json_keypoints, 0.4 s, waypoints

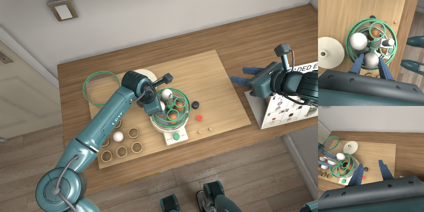R 517 -198 1158, 67 26 -70, 37 -93 0, 44. L 536 75 1032, -4 -30 -95, -100 1 4, 42. Base. Camera 293 134 1682, 35 -8 -93, -28 -96 -2
{"right": {"points": [437.2, -229.7, 1241.3, 505.6, -168.1, 1157.8, 529.1, -227.8, 1157.8]}, "left": {"points": [541.4, 111.4, 1146.5, 505.3, 75.5, 1033.5, 567.0, 75.1, 1030.8]}, "base": [0.0, 0.0, 0.000]}

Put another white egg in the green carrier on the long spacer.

{"right": {"points": [437.4, -229.7, 1241.2, 505.7, -168.0, 1157.8, 529.3, -227.8, 1157.7]}, "left": {"points": [541.7, 111.2, 1145.6, 499.0, 75.5, 1032.9, 573.6, 75.0, 1029.6]}}
